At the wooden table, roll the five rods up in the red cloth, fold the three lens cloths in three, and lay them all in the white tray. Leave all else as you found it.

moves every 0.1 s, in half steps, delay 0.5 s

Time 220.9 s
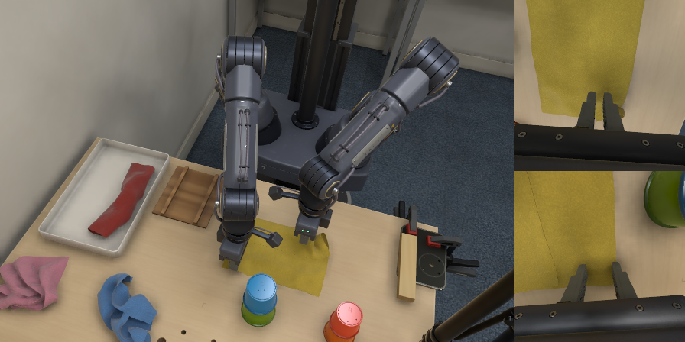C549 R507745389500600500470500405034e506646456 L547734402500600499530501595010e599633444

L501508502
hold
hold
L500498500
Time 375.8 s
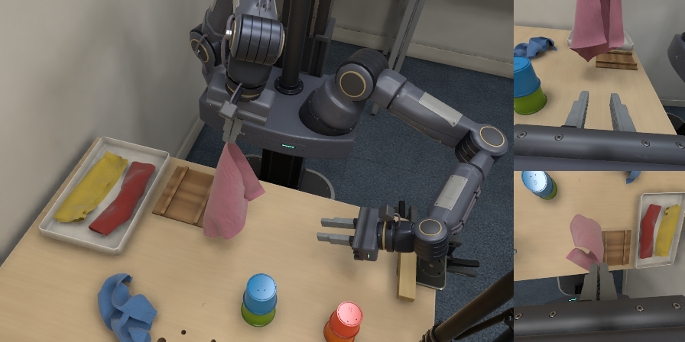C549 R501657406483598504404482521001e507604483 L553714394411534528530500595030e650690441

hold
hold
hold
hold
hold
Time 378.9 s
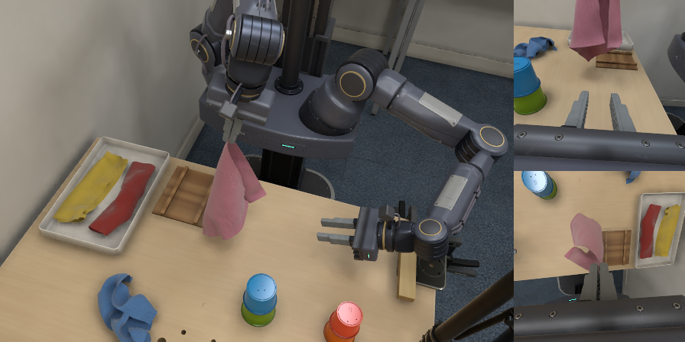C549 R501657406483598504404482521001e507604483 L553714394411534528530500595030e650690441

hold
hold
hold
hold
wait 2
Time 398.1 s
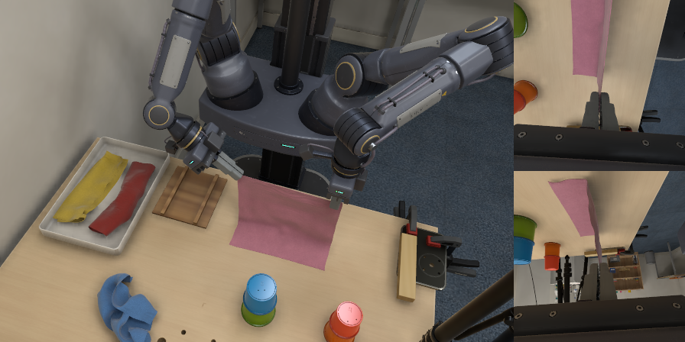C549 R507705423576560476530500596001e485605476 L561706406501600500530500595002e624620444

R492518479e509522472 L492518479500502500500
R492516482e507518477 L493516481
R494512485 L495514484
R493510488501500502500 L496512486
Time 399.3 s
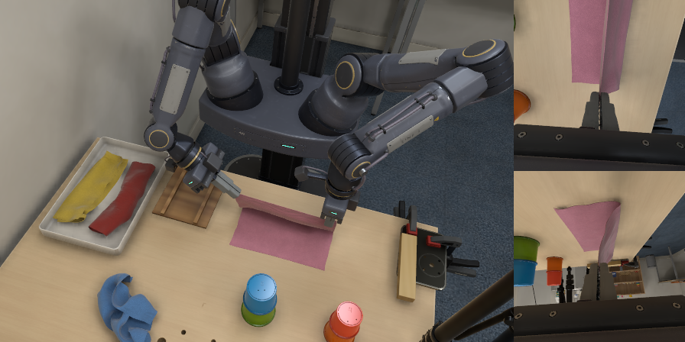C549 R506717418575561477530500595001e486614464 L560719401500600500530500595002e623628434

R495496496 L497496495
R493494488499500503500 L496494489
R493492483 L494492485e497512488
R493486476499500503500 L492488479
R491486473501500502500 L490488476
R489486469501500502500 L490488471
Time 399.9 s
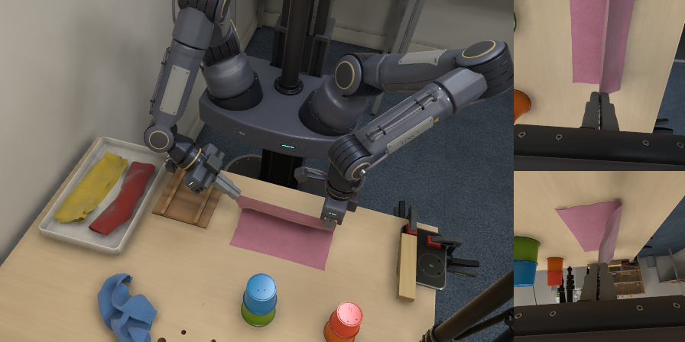C549 R506717418575561477530500595001e485614464 L560719401500600500530500595002e623628434

R488488468501500502500 L489492469
R488494468499500503500 L490502471
R488502468 L489510474
R490514471499500503500e506524475 L491520477500498500500
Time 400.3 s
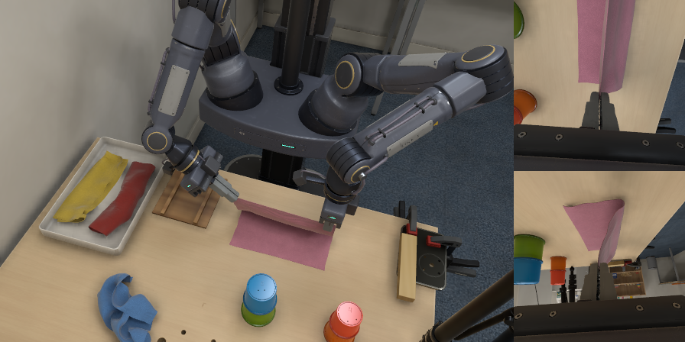C549 R505715413574563477530500595001e486614464 L558717397500600500530500595002e622630432

R493524476 L493524481
R495530484501502502500 L496528486
R493532488501502502500 L497528490
R496530493 L497526495
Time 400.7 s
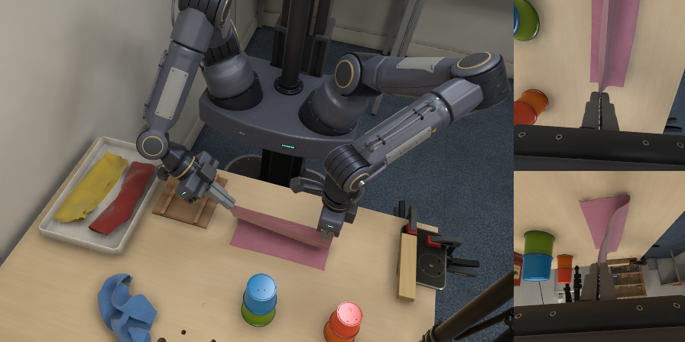C549 R502714405573564477530500596001e486616461 L556717390500600500530500595002e619633428

R498528497499500503500 L499526498
R498522501 L498520501
R499516503499500503500 L499514503
R499512503501500502500 L499510503
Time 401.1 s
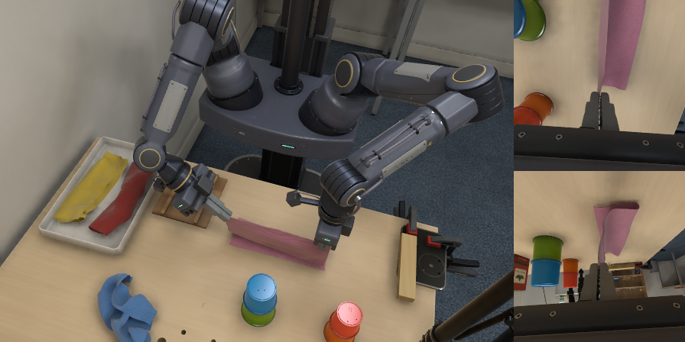C549 R501720401572565477530500595001e486621456 L555723386500600500529499596002e617637424

R499508503501500502500 L499508503e504512495
hold
hold
hold
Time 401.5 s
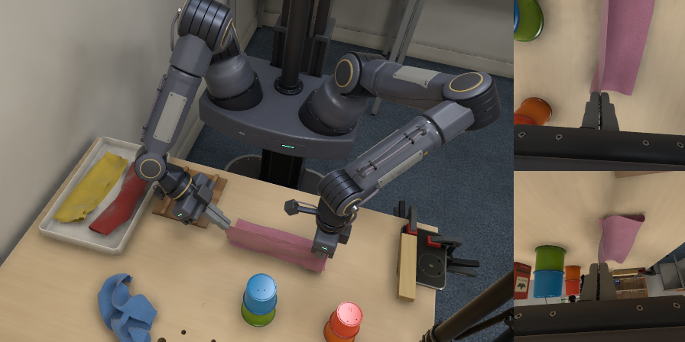C549 R501725400572566477530500595001e486624454 L555727386500600500529500596002e617639423

hold
R499500503498496501500 L501498502498500501500
R500500504496492505500 L502500503497500502500
R501502506491484508500 L501502506492500502500
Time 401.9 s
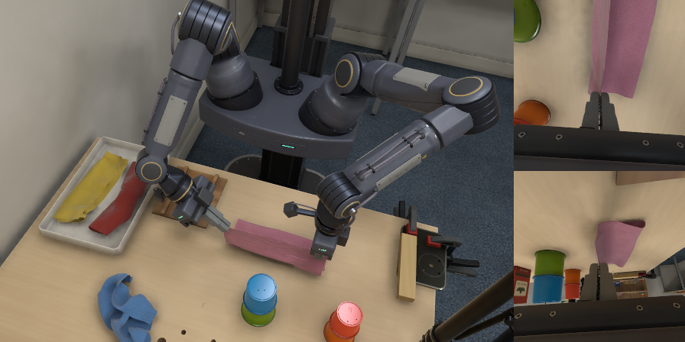C549 R500726400571567478530500595001e486625453 L555729386500600500530500596002e617641422

R502502508485478511500 L502502508489500502500
R504506511485474514500e515502498 L502502511488500503500
R505506513483470515500e518502499 L503504512486500504500
R505510516483470515500e516502500 L504506514487500505500
R505510516482470513500e513500502 L505506516487500505500
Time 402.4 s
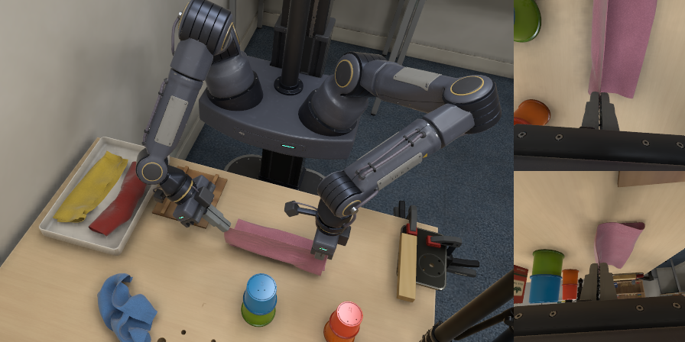C549 R501727401570568480524504597001e487625453 L555729386499600498529503596002e618640423

R506510518483470515500e514498501 L505506516486500504500
R506512518483470515500e514498501 L505508516486500504500
R506512518483470515500e515498503 L504510514486500504500
R506514518482472513500e514500504 L504510514487502505500
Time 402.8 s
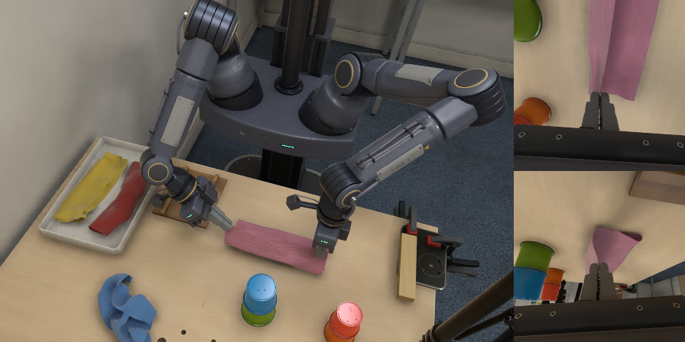C549 R502728403567573485503517598001e490625453 L556730388496599488529512595002e620637426

R506512518482472513500 L502508515487502505500
R506512518483470515500 L505510516486500504500
R505512516485470514500 L504510514488500503500
R505514516485472514500 L504510514488500503500
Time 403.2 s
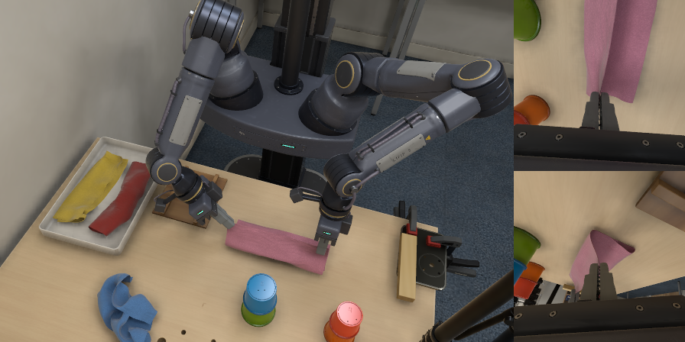C549 R503731406562578490480528594001e493624454 L557733391494597479529522593002e622634429

R505514516483472515500 L503512512486500504500
R506514515482470513500 L503512512487500505500
R504516514482470513500 L503512512487500505500
R503516512483472515500e518500503 L503512512486500504500
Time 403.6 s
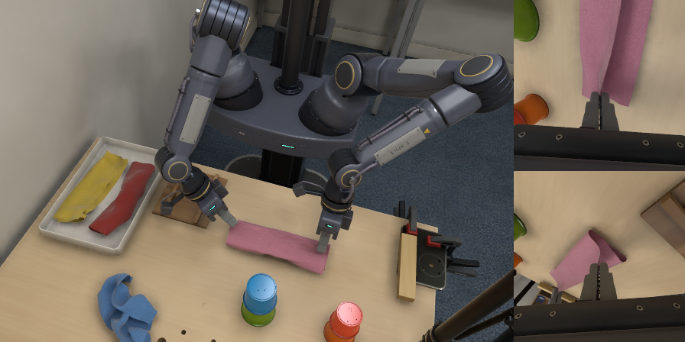C549 R504734409556583492458536583001e495623455 L557735394491595470529532590002e623633431

R503514512483472515500e521498504 L503512512486500504500
R503514512483470515500 L502512511486500504500
R503512510483470515500 L500510507486500504500
R502512508483472515500 L500508507487500505500
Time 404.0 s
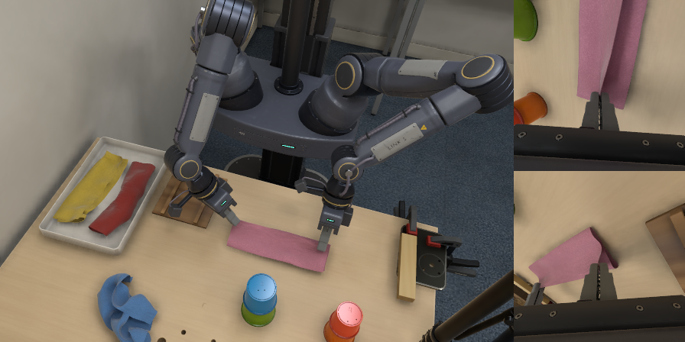C549 R505737412549587493438541567001e497622456 L558738396487591461527541587002e625635431

R501508506484474512500 L500506507489500504500
R501506506487478510500 L500504504490500503500
R499504505491484508500 L499502503492500502500
R500502504493490504500 L499502503494500501500
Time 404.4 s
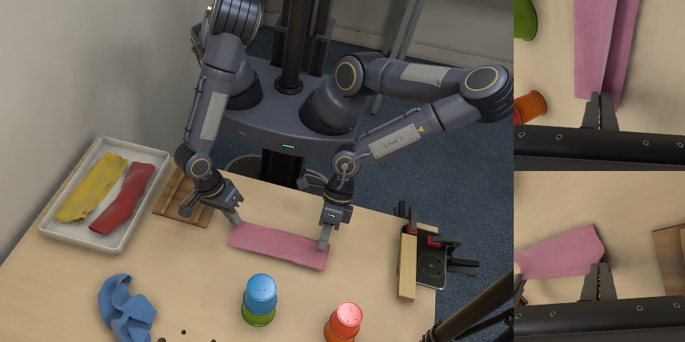C549 R506741414542591492422540547001e501622457 L559740398485587452526550583002e628641429

hold
hold
hold
R498500501500500500511 L499498503500500500511
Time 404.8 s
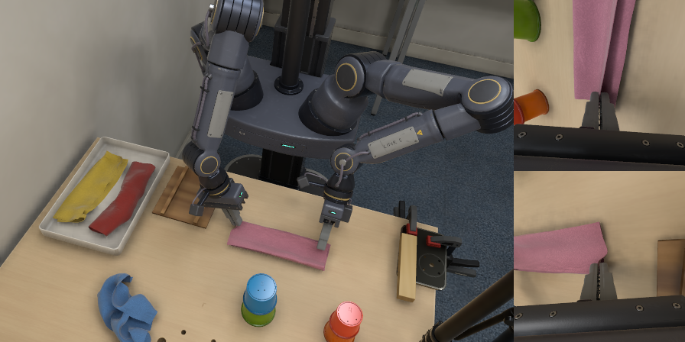C549 R507742415536593489412537529001e502621458 L559742398482582446525557578002e631646428

hold
hold
hold
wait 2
R499498503
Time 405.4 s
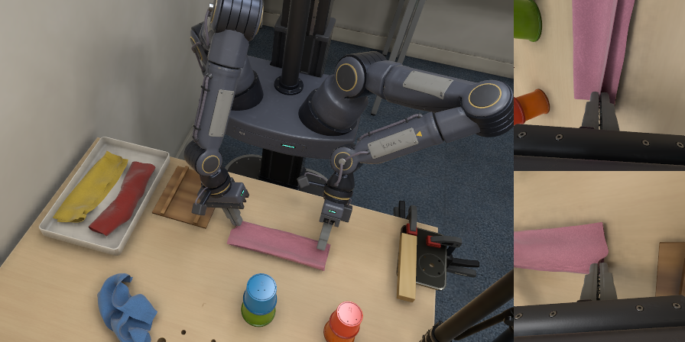C549 R507743415536593489412538528001e501621458 L559742398482582445524557578002e631647428

R499496503 L499494503
R498490504 L500490504
R495484503 L501486509
R493480504 L504482514
R491476505 L505476516
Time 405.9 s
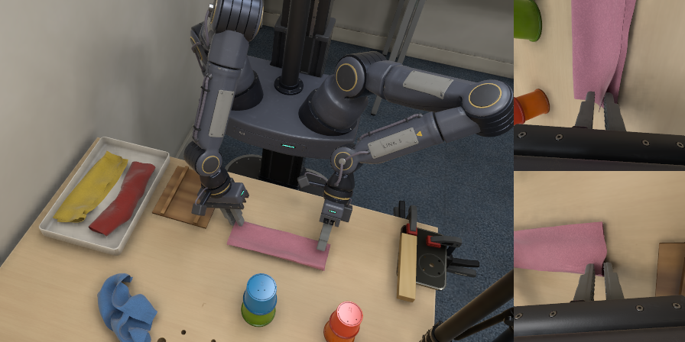C549 R507743415536593489412538528012e501621459 L559742398482582445524557578013e631647428

R489474504e506488515 L505476516
R489478504e507492512 L504480514
R495484503e502494508 L502486511
hold
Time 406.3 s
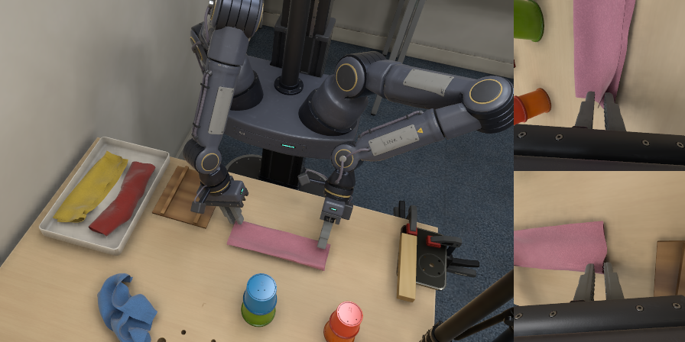C549 R506740415536593489412538528012e501619460 L559740400482582445524557578013e632644430

hold
R499500503
hold
R498498501501500502528 L500498500503500498540
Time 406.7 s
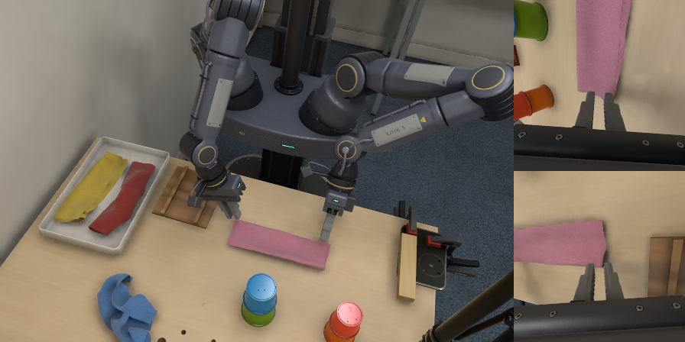C549 R504736416536593489412538528012e502617463 L560736402483582445524557578013e632639433

R497498499500500504500 L499498498510500497540
R496496500501500506500 L497498495518500494540
R493494500502500508500 L495496491521500492540
R492494498503500510500 L496494489525498492540
R493494495504500511500 L496494486525498492530
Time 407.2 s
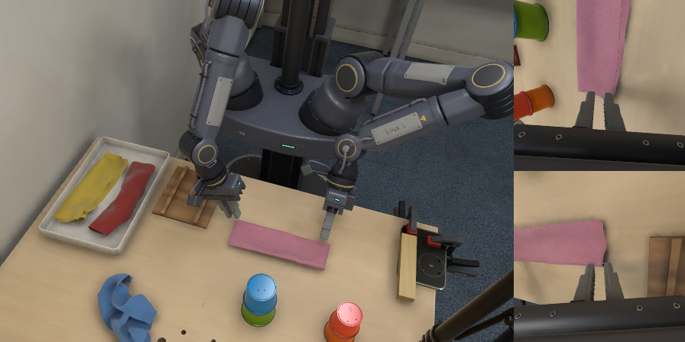C549 R504736416536593489412537528012e502617463 L560735402483582445524557578013e631639433

R491494496503500512500 L494496485525498492500
R491494496502500511500 L494500485527500491500
R491494496503500510500 L493504488527500491500
R491492496504498511500 L494510490527498491500
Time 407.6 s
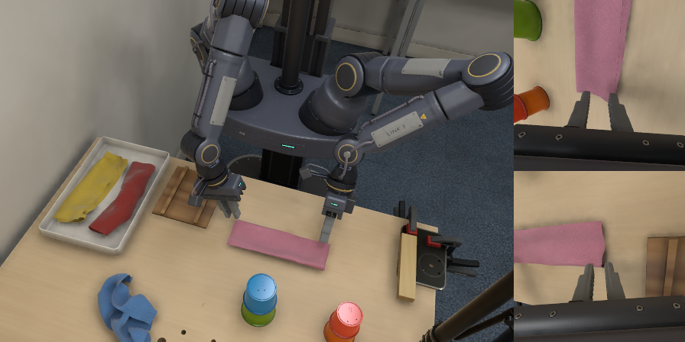C549 R503735415531595490410533529029e506617464 L560735401487589456527546585040e625631434

R492494498504500511500 L496512493525498492500
R492494498503500510500 L497510495525498492500
R495496499502500508500 L498508497524500493500
R495496499502500508500 L496504498519500493500
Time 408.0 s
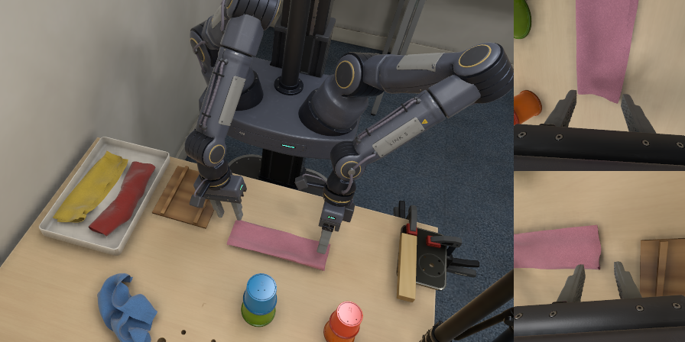C549 R502734414523597492408525529040e511618465 L559735397492596474528527592063e621630431

L497502499511500496500
hold
hold
hold
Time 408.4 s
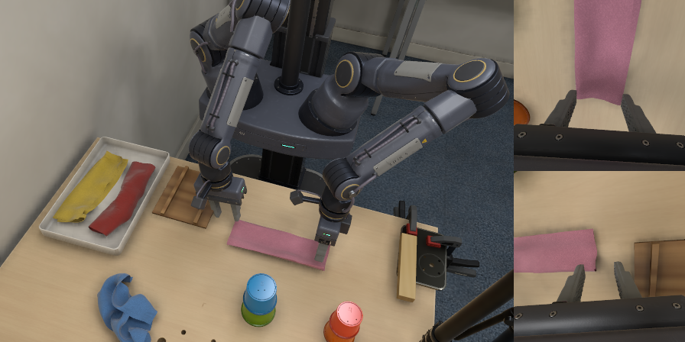C549 R500733413516599495406517529040e515619466 L558737395498600493528508596063e618636425

L499506503500500500504
L499514503
L499522503
L499526503500498500500
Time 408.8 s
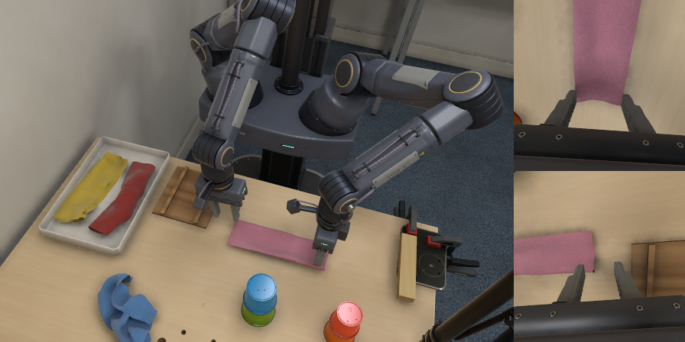C549 R500733413513599496406514530040e517620466 L558738395500600500528500596063e617638424

L501524502
L498518501
L500518504
L500516504
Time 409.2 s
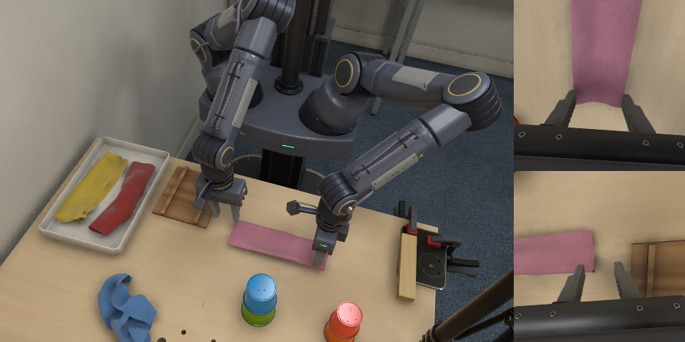C549 R500733413513599496406514530040e517620466 L558741395500600500528500596063e617640422

hold
hold
hold
L499494503
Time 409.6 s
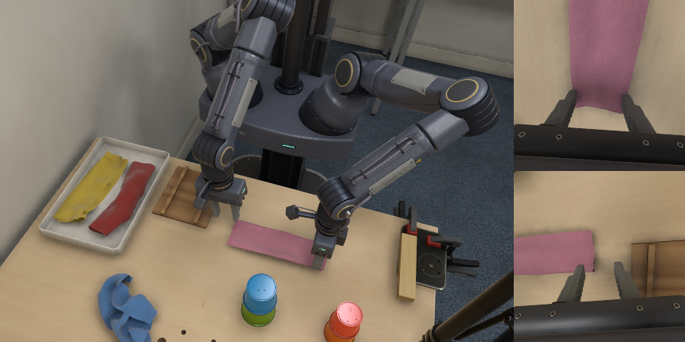C549 R500733413513599496406514530040e517620466 L558746395500600500527500596066e616642421

L497484502
L490470503
L482462506e500484507
L469470511e492494498
L457484514501500502500
L451494515
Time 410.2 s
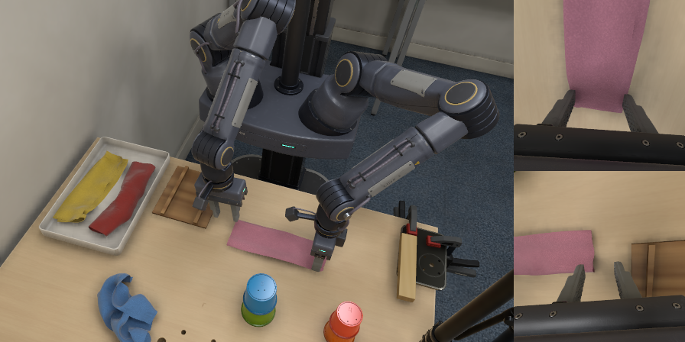C549 R500733413513599496406514530040e517620466 L558745395500600500527500596067e616641421

L455496515
L465496511
L476496507
L489498504
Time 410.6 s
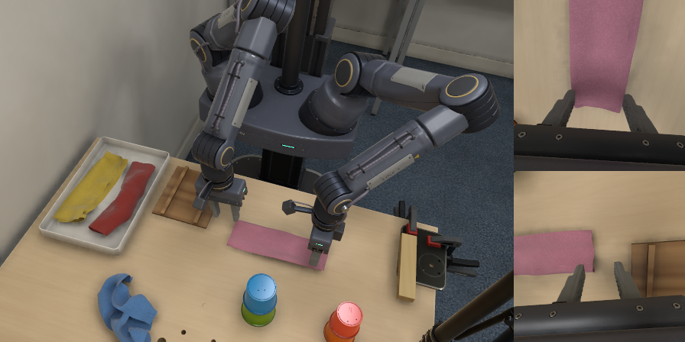C549 R500732413513599496406514530040e517620466 L553739396500600500527500596067e614640421

hold
hold
L499506503
L498514504
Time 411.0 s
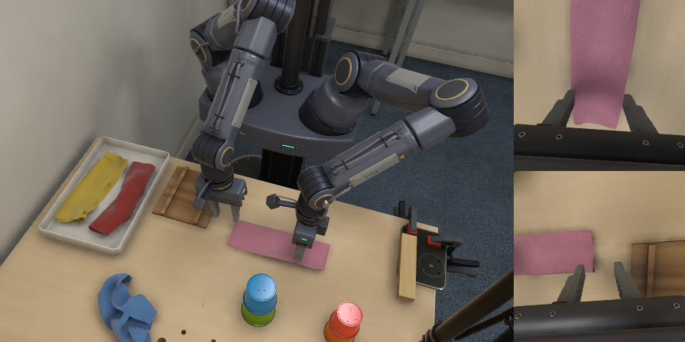C549 R500732413513599496406514530040e517620466 L545739398499600501527500596067e609640419

L498522504
L499524503499500498500
L499522503
L498518504
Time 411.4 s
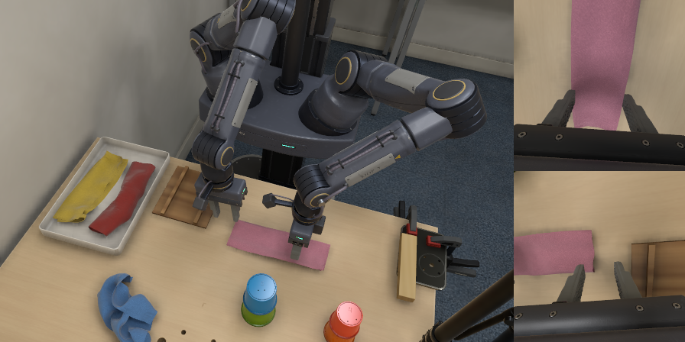C549 R500732413513599496406514530040e517620466 L544739398499600501527500596067e609640418

L499512503
L500506500
L499502503498500501500
L499502503
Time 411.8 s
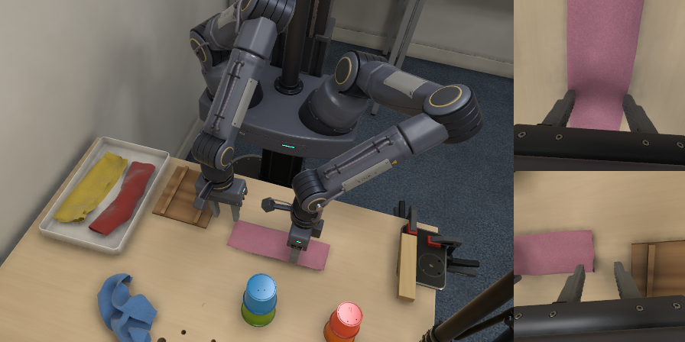C549 R500732413513599496406514530040e517620466 L544744399500600500527500596067e607643417

hold
L501502502500500500497
L501500502502500499490
L501492502501500497490
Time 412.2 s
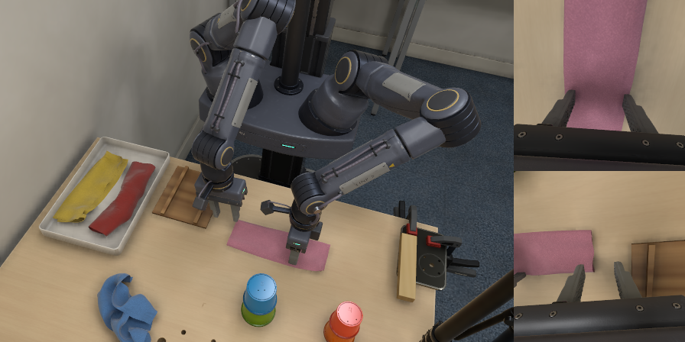C549 R500732413513599496406514530040e517620466 L544746399500600500527500596067e607644416

L498482501499500498497
L489470504500500500490e500490504
L479464508500502500510e495490503
L468474512
L455486515500500500500
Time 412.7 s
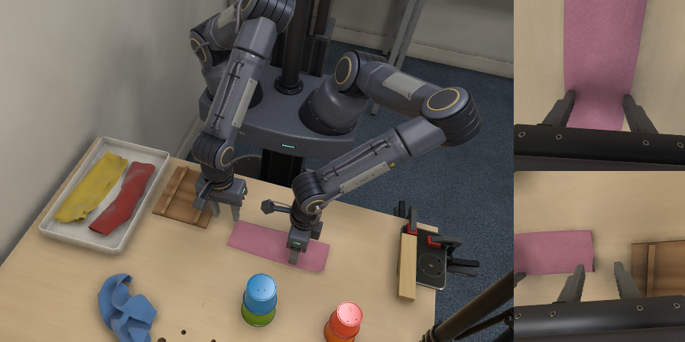C549 R500733413513599496406514530040e517620466 L544746399500600500527500596067e607643416

L450496518
L454498516502500499500
L463498512
L476498507
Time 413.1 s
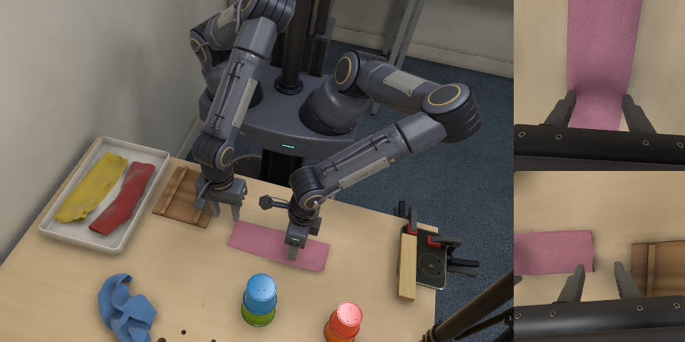C549 R500733413513599496406514530040e517620466 L541740399500600499528500596064e605641417

L490498506
hold
L499498503
hold
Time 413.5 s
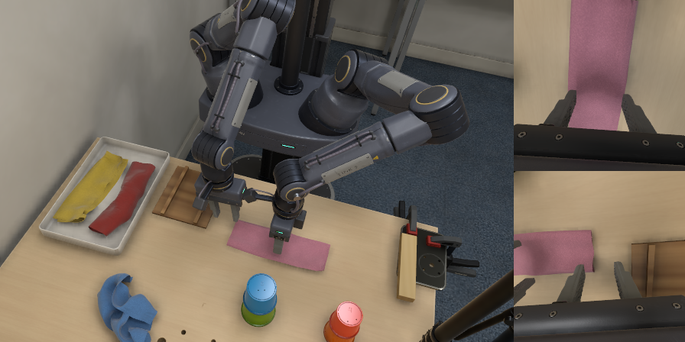C549 R500732413513599496406514530040e517620466 L532739402501600500528499596067e597642414

hold
hold
L498506501
L498512501
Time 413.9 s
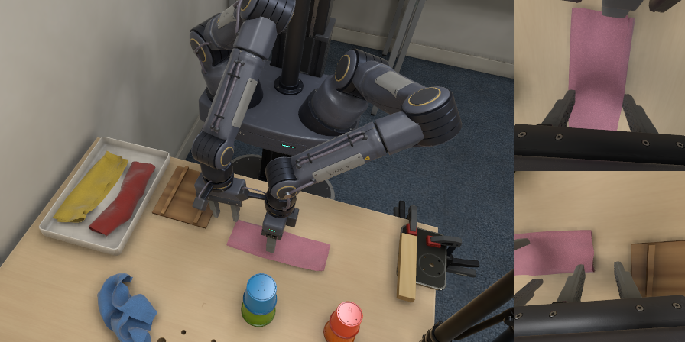C549 R500732413513599496406514530040e517620466 L530739403501600500528499596067e596642414

L498520501
L501522502
L501522502e499520491
L501516502498500501500
L498512501
L499508503
hold
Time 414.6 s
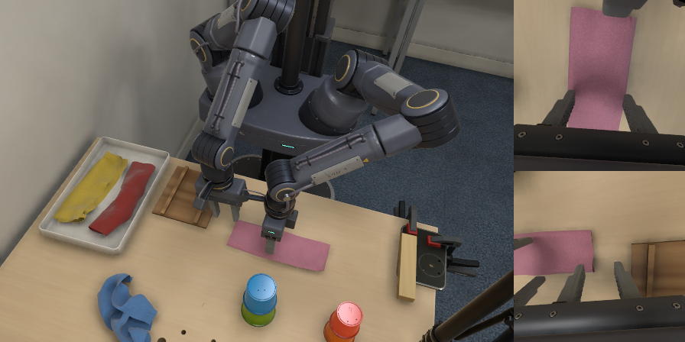C549 R500732413513599496406514530040e517620466 L529742403501600500528499596067e595644413

hold
L499494503503500505494
L501482502504500511500
L504466500506500518500
